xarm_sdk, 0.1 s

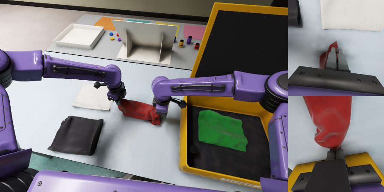R 438 -64 56, -2 -16 -99, 99 -15 0, 7. L 487 179 54, 0 0 -100, 98 -21 0, 7. Base. Head 6 54. Camera 123 7 643, 58 6 -81, 10 -100 0
right.set_servo_cartesian([437.6, -63.7, 55.6, 179.9, 9.2, 81.6])
right.set_gripper_position(59)
left.set_servo_cartesian([487.0, 178.8, 54.1, -179.8, -0.1, 78.1])
left.set_gripper_position(63)
base.move(0.0, 0.0, 0.0)
head.move(5.7, 54.4)

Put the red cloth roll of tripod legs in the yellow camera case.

right.set_servo_cartesian([436.7, -63.8, 60.0, 179.9, 9.1, 81.5])
right.set_gripper_position(45)
left.set_servo_cartesian([487.2, 178.9, 59.1, -179.7, 0.0, 78.1])
left.set_gripper_position(46)
